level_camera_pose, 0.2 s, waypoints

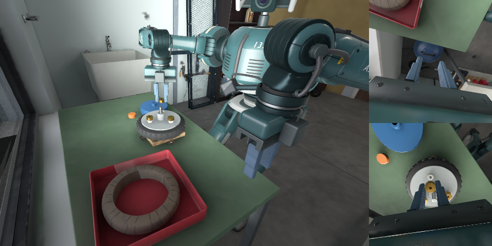R -80 283 652, 0 100 0, 100 0 2, 22. L 146 239 251, 1 100 0, 82 -1 57, 36. Base. Camera 412, 2 52 86, 100 -3 0
R480571413500600500600500502022 L537560313501600500582499557036 B500500500

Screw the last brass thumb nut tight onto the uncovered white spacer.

R480574413500600501599500510000
